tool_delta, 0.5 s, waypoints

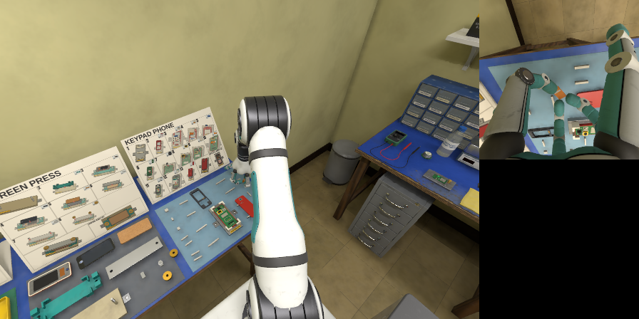R 21 805 708, 0 100 0, -39 0 -92, 21, tips 0 -19 133, 101 -33 138, 11 15 133, -11 15 133, -107 -35 134. Base. Camera 850, 0 69 73, 100 0 0

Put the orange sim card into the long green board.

R507635496499499538485t500503498i500500500m499498498r502498499l500500500 B500500500
